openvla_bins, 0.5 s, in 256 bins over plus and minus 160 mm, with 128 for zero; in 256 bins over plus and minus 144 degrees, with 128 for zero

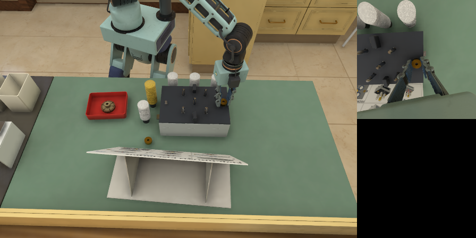R 168 -70 935, 0 56 83, 98 -16 10, 27. Camera 858, 0 -56 -83

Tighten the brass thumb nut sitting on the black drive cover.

128 128 128 128 144 152 27
